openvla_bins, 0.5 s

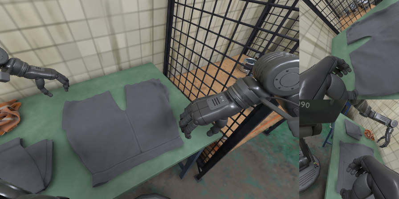R 143 98 376, 2 69 72, -100 2 0, 46, tips 15 16 124, 22 77 125, 4 78 125, -13 78 121, -27 80 109. L -418 -37 596, 2 69 72, -81 43 -39, 49, tips 15 -15 124, 21 -79 126, 4 -79 125, -13 -79 121, -28 -81 109. Base. Head 17 43. Camera 1353, -2 -69 -73

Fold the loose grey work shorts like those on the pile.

70 145 129 129 118 118 126 128 128 128 128 128 128 128 128 128 128 128 128 128 128 128 126 132 131 128 131 131 128 128 128 128 128 128 128 128 128 128 128 128 128 128 128 128 128 128 128 128 128
